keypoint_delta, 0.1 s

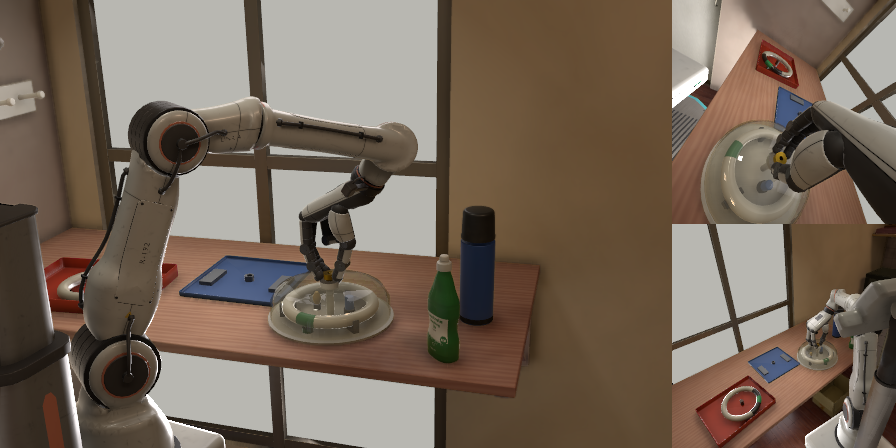R -34 563 1415, -1 100 -1, -81 0 59, 14, tips 21 44 176, 34 79 178, 9 81 178, -13 58 84, -30 58 76. Base. Camera 1433, -1 31 95, 100 3 0

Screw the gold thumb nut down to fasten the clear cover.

R500500500487500506513500492t502519494i497489496m499490495r499501497l500501497 B500500500
